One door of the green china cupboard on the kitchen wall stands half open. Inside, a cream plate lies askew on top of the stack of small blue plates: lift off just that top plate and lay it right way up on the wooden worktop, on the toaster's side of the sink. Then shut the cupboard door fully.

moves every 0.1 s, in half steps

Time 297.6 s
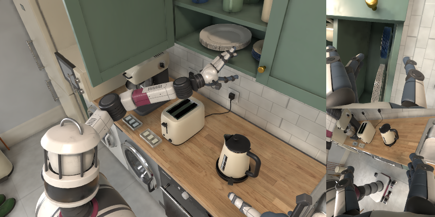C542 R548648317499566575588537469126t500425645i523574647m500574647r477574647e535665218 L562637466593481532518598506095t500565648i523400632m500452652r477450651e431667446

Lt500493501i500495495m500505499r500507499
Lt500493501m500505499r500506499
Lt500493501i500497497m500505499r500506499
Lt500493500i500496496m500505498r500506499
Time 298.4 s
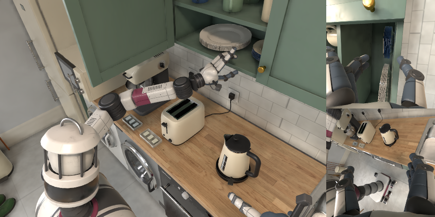C542 R548648317499566575588537469126t500425645i523574647m500574647r477574647e535665218 L562635466592478531516596521067t500550649i523398630m500465648r477465648e431667446

L497484499536490503500t500493499m500503499
L496486502536488503500t500492498r500502499
L496484502536486503500t500492498
L496486502535486506500t500492498e504496498
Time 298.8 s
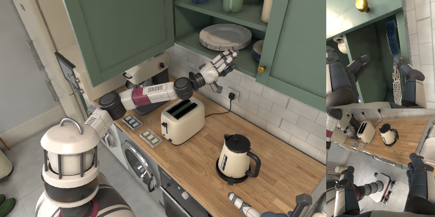C542 R548648317499566575588537469126t500425645i523574647m500574647r477574647e535665218 L561631466590472533511588547056t500541647i523398630m500467647r477467647e431666446

L496486502535486506500t500493497
L495488503534486504500
L495488503532484505500
L495490503533484507500
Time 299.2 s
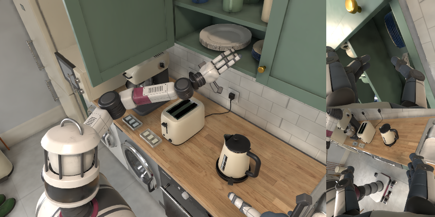C542 R548648317499566575588537469126t500425645i523574647m500574647r477574647e535666218 L560629466588467535500573568050t500535645i523398630m500467647r477467647e431664446

L496488502534484509500
L497490504533484507500
L496488502533484507500
L495490503532482510500
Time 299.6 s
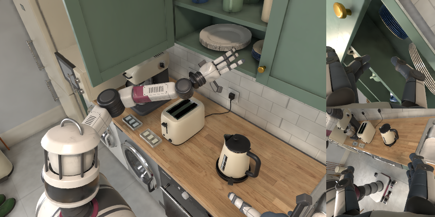C542 R548648317499566575588537469126t500425645i523574647m500574647r477574647e535666218 L560626467585463537487553584050t500535645i523398630m500467647r477467647e431660445

L495488503532482510500e501486497
L496490502532482508500
L498492501532482508500
L497490499532482510500
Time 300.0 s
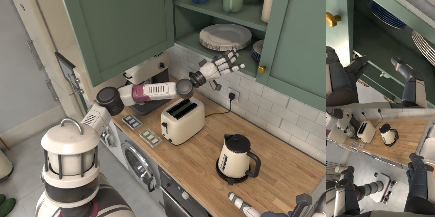C542 R548648317499566575588537469126t500425645i523574647m500574647r477574647e535665218 L559624467583459539472530591050t500535645i523398630m500467647r477467647e431657444

L497490499531484511500
L497490499531484511500
L499492498532482510500
L499492498532482510500
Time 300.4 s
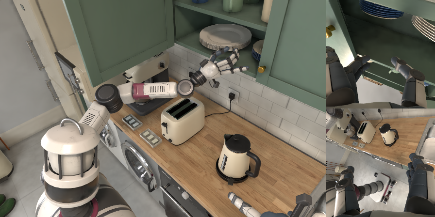C542 R548648317499566575588537469126t500425645i523574647m500574647r477574647e535665218 L558622467581457539461508592050t500535645i523398629m500467647r477467647e431653443

L501492497532484513500e504488495
L501490497532482513500e503486494
L502492499531482511500
L504494498532484510500e508470485
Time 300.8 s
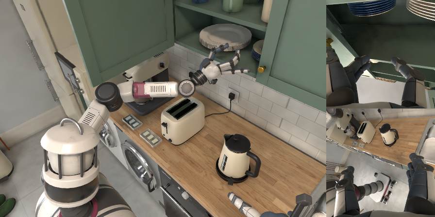C542 R548648317499566575588537469126t500425645i523574647m500574647r477574647e535665218 L559620467580454539448480583050t500535645i523398629m500467647r477467647e432649441

L504492495533484512500e507458478
L504492495532484513500e508452473
L504492495531484511500e513452468
L507492496531484511500e517454464
